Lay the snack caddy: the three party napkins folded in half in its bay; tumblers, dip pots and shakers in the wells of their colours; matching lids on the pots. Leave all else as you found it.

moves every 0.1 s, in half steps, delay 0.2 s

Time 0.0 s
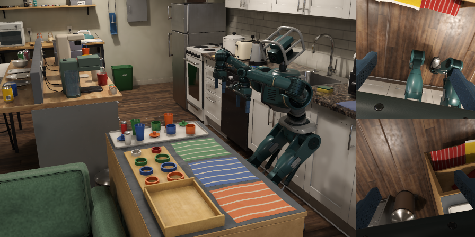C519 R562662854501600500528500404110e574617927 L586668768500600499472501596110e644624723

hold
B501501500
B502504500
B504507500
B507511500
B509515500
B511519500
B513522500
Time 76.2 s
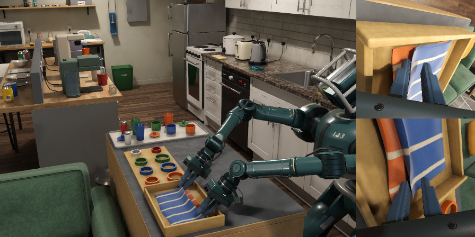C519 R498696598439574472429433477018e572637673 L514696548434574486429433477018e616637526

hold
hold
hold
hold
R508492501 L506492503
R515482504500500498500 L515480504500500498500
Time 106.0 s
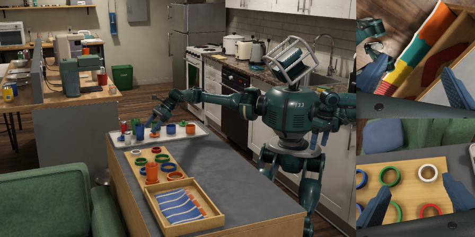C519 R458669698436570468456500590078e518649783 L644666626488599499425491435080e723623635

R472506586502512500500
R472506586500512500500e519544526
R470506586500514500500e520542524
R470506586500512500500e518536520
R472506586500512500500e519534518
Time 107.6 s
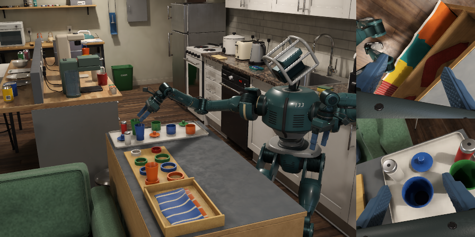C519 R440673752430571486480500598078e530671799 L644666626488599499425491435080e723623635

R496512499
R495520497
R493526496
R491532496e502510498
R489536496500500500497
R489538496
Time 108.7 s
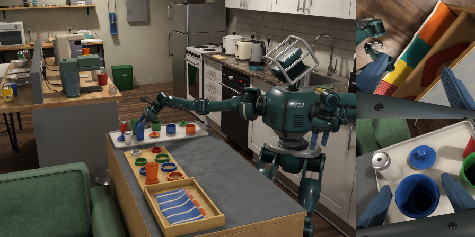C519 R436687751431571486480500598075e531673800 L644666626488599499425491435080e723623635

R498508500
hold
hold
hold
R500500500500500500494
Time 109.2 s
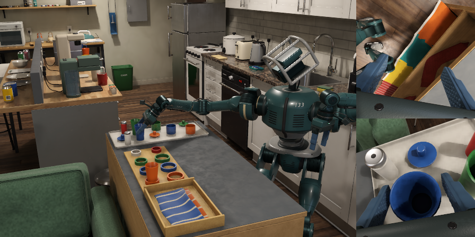C519 R436690751431571486480500598075e531673800 L644666626488599499425491435080e724623635

hold
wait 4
R500498500500500500494
Re499508496
R500500500500500500494
hold
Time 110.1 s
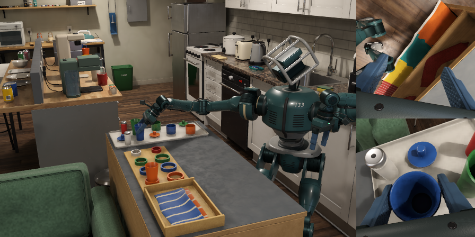C519 R436690751431571486480500598063e531673800 L644666626488599499425491435080e723623635

R500500500500500500494
hold
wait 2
R500500498500500500494
hold
hold
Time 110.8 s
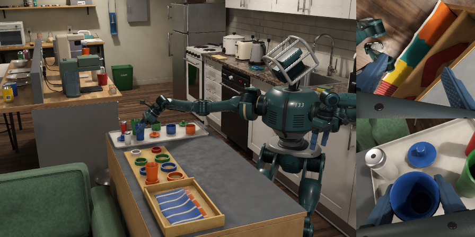C519 R436690751431571486480500598055e531674800 L644666626488599499425491435080e723623635

hold
R500490500
R500478500
R500466500
R500460498
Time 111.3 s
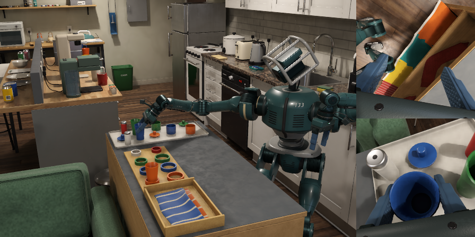C519 R436689750431571486480500598055e531673800 L644666626488599499425491435080e723623635

R504452493
R507450485500498500500
R512462470500494500500
R517474455500492500500
R522486443500490500500e488488487
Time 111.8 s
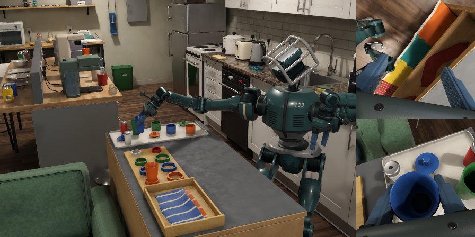C519 R437677748431571485479500598055e528669798 L644666626488599499425491435080e723623635

R525492436500490500500e490492488
R525494436500490500500
R526494434500488500500
R526496434498488500500
R526498434498488500500
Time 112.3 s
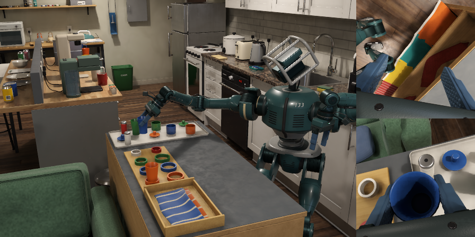C519 R443674732432571479470499595055e525665795 L644666626488599499425491435080e723623635

R523500435500490500500
R522502433500490500500
R518504432500490500500
R517506434500490500500
R518508432500490500500
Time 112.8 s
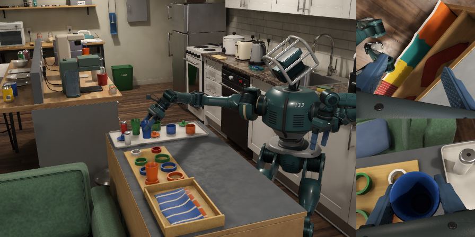C519 R450674713435571472460500592055e522658790 L644666626488599499425491435080e723623635

R518508430500490500500
R518506432500490500500
R518506432500490500500
R518508432500490500500
R518508432498490500500
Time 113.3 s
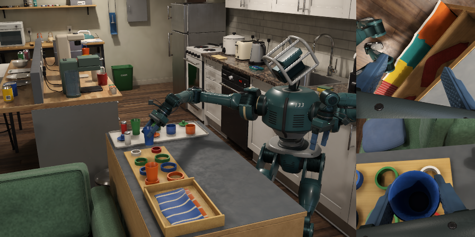C519 R454676694438571466452500588055e517648782 L644666626488599499425491435080e723623635

R517506436498490500500
R516506440500492500500
R515506446500492500500
R514504452500492502500
R510502461500494502500
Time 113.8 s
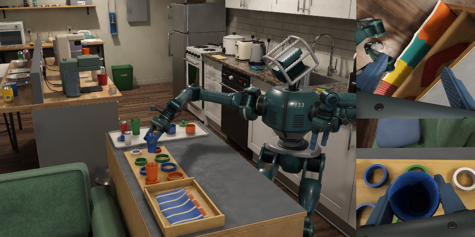C519 R459678676441571461445500583055e514641770 L644666626488599499425491435080e723623635

R508502469500496500500
R507502477500496500500
R505502485
R502502492
hold
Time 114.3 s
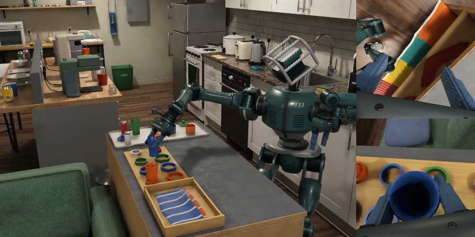C519 R461679668443571458441500580055e514639762 L644666626488599499425491435080e723623635

hold
hold
R499500494
R496500487
R494502480502500500500
R491502474
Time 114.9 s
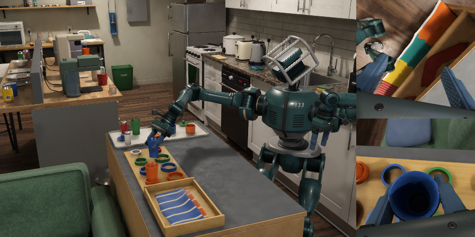C519 R461679666443571458441500580055e514638761 L644666626488599499425491435080e723623635

R489502465504500503500
R488504461504500503500
R488504459504500503500
R486504458
R488504461504500501500
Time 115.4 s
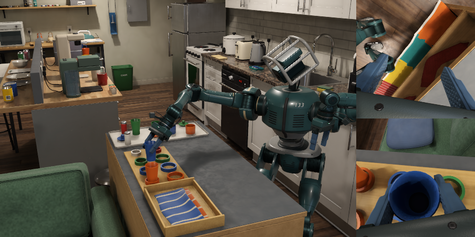C519 R458680657442571460441497580055e513636751 L644666626488599499425491435080e723623635

R489504463
R490506467502500502500
R491508474
R494508478
R495508483
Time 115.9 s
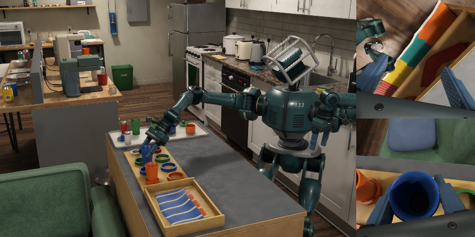C519 R455682647441572462441494580055e515636738 L644666626488599499425491435080e723623635

R496506487
R498506491
hold
hold
hold
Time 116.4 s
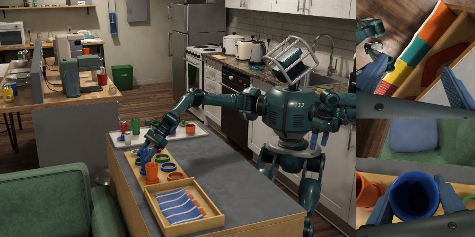C519 R454684644441571462441494580055e516637732 L644666626488599499425491435080e723623635

R500502502
R498504502
R498508500
R500510500
R500512500
R500512502
R500512500
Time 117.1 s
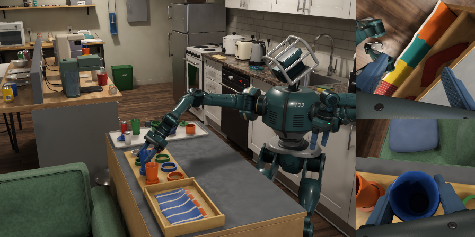C519 R453685644441571462441494580055e516638732 L644666626488599499425491435080e723623635

R500510500
R500510500
R500510500
R500508500
R500506500
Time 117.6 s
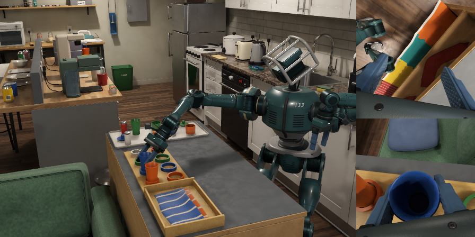C519 R453689644441571462441494580055e516639732 L644666626488599499425491435080e723623635

hold
R500504500
hold
hold
R500504500502500500523
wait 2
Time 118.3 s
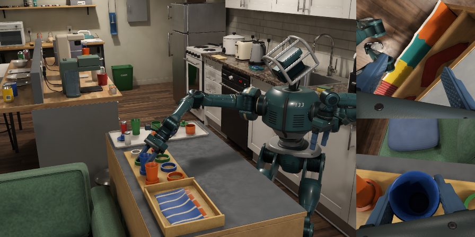C519 R453690644441571462441494580055e516640732 L644666626488599499425490435080e723623635

hold
hold
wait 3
R505488503
R511476506
R516462511
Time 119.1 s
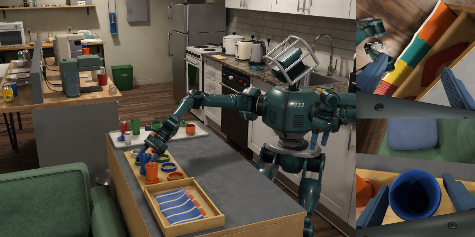C519 R453690644441572463441493580078e516640732 L644666626488599499425491435080e723623635

R519454516
R519448526
R517448538498502500500e497476546
R509462559498506498500e496484560
R499480575498506498500e494500572
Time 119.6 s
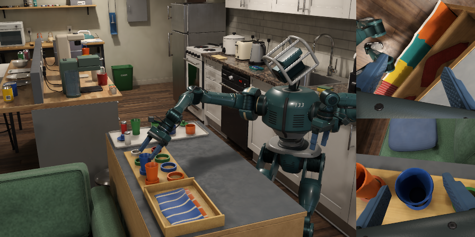C519 R458680648441571462441493580078e515635739 L644666626488599499425491435080e723623635

R492490582498506498500
R489494585498508498500
R488496587498508500500
R488496587498508500500
R488494587496508497500
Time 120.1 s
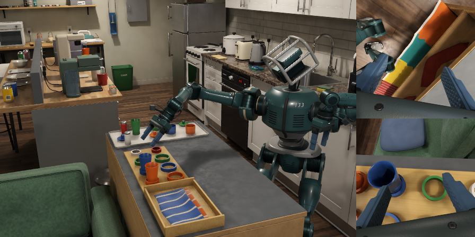C519 R458673668440571464445496584078e514636758 L644666626488599499425491435080e723623635

R488494587496508497500
R488496587498508500500
R488496587498508500500
R488496587498508498500
R485498587498508498500
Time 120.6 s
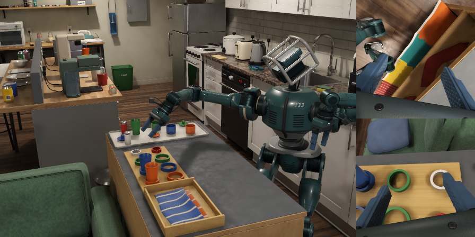C519 R455671689438571466451499587078e516646778 L644666626488599499425491435080e724623635

R479498584500506500500
R477502585500506500500
R475504585500506500500e520540531
R473504584500508500500e520542524
R473504582500508500500
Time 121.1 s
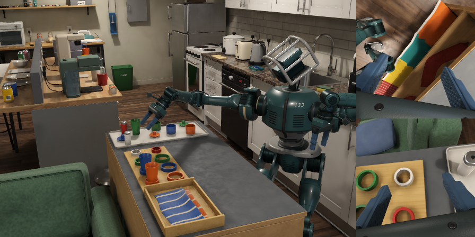C519 R451670713436570469457500590078e522658792 L644666626488599499425491435080e724623635

R473504584500506500500
R473504584500506500500
R473502584500506500500
R473502584502508500500
R473504584502508500500e511518508
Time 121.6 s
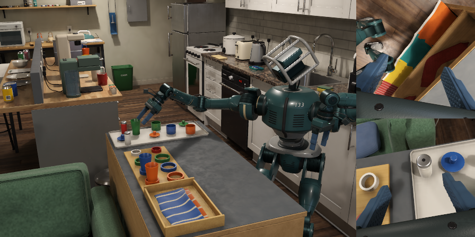C519 R444671737434570473462500593078e528667798 L644666626488599499425491435080e724622635

R473504582500506500500e509518506
R473504582500506500500e507510506
R477502573500506500500e505504505
R482500560500506500500e502500502
R487500544e500502500
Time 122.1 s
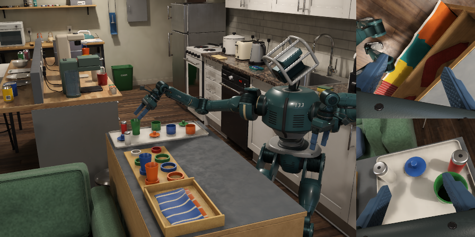C519 R436672762433571478468500595078e531671801 L644666626488599499425491435080e724623635

R490500531500502500500
R495502515500502500500
hold
R500500500
hold
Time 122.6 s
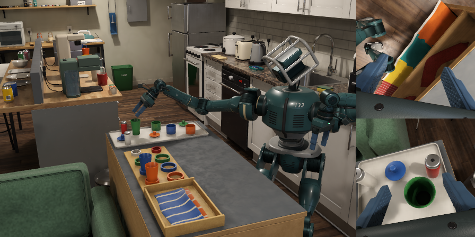C519 R432672773432571479471500596078e531672801 L644666626488599499425491435080e723623635

hold
R498506500
R496512497
R494520499
R494524499
R493530496
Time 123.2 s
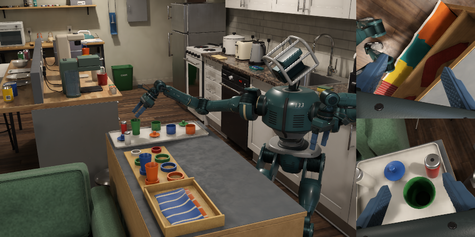C519 R432674773432571480472500596078e531672801 L644666626488599499425491435080e723623635

R491536496500500500497
R488538498
R490538498e502510498
R492534498e503514496
R494528499
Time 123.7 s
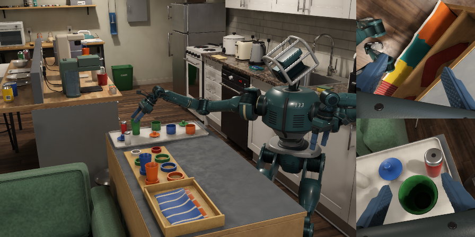C519 R429682772432571480472500596075e532673802 L644666626488599499425491435080e723623635

R496520499
R496512499
R498508500
hold
hold
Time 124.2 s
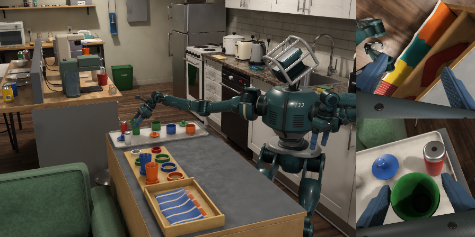C519 R428689772432571480472500596075e533675801 L644666626488599499425491435080e723623635

hold
R500498500500500500494
hold
R500500500500500500494
R500500500500500500494
R500500500500500500494
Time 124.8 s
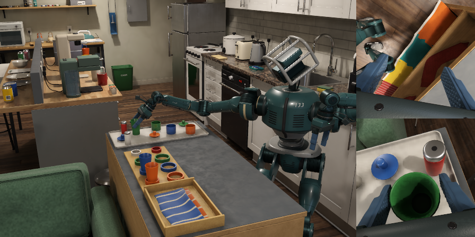C519 R428690772432571480472500596069e533675802 L644666626488599499425491435080e723623635

R500500500500500500494
R500500500500500500494
hold
R500500500500500500494
hold
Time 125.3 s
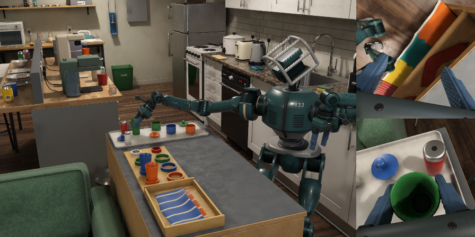C519 R428690772432571480472500596057e533675802 L644666626488599499425491435080e723623635

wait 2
R500490498
R500480498
R500468500
R500458500
R501450494
R505448487
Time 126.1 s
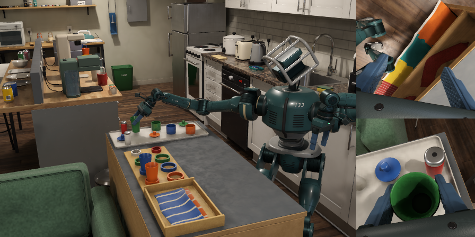C519 R428685772432571480472500596057e532673801 L644666626488599499425491435080e723623635

R511462474e491492492
R517476456500498500500e495500493
R519488445500496500500
R521494439500496500500
R523498437500496500500
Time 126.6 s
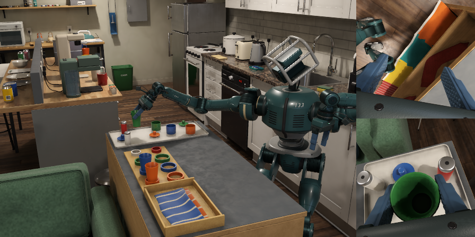C519 R430674764432571479471500596057e529670799 L644666626488599499425491435080e723623635

R523498437500494500500
R523496437
R523496437500496500500e490490490
R521498435500496500500e490494488
R517498434500494500500
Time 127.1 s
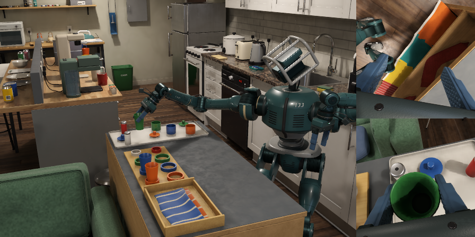C519 R437673747433571477467500594057e528667799 L644666626488599499425491435080e723623635

R513500435500494500500
R509502435500494500500
R507504434500494500500
R505504434
R505504434500496500500
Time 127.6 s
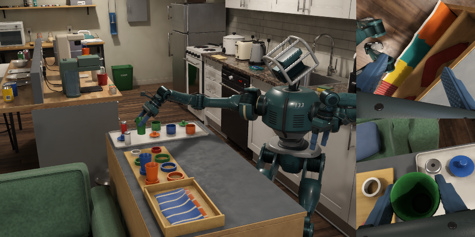C519 R440673731434571474463500593057e524662795 L644666626488599499425491435080e723623635

R507504434500494500500
R507502434498494500500
R505502434498494500500
R506502432500494500500
R506504432500494502500
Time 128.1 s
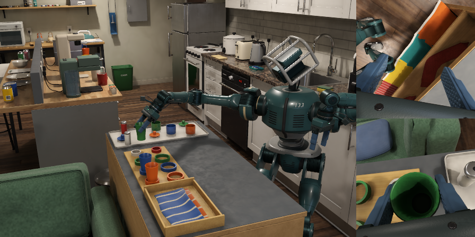C519 R442675712436571471459500591057e520653787 L644666626488599499425491435080e723623635

R508504432500494502500
R507504434500494500500
R506506432500494500500
R505508434500496500500
R504508440500496500500
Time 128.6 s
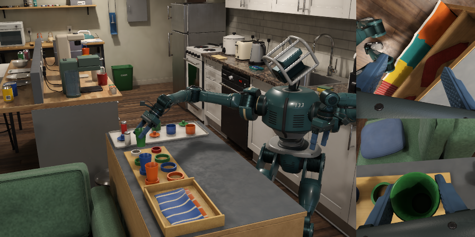C519 R444676692437571467453500588057e515645775 L644666626488599499425491435080e723623635

R503508444
R504508452500498500500e498482461
R503510456500496500500
R501510464
R502512470
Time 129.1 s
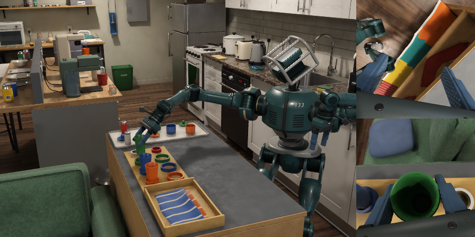C519 R444679676439571465451500587057e513640762 L644666626488599499425491435080e723623635

R502512478
R501512484
R500510488
R502508492
R501504496
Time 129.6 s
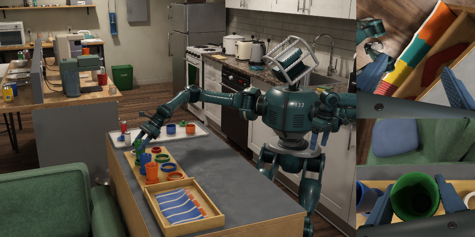C519 R445682670439571465450500586057e513639755 L644666626488599499425491435080e723623635

hold
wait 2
R500502500
R500504500
R500508500
R500510500
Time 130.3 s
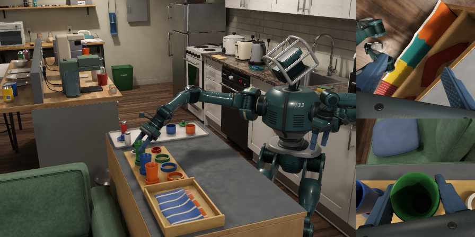C519 R445683669439571465450500586057e513639754 L644666626488599499425491435080e723623635

R500512500
R500512500
R500510500
R500510500
R500512500
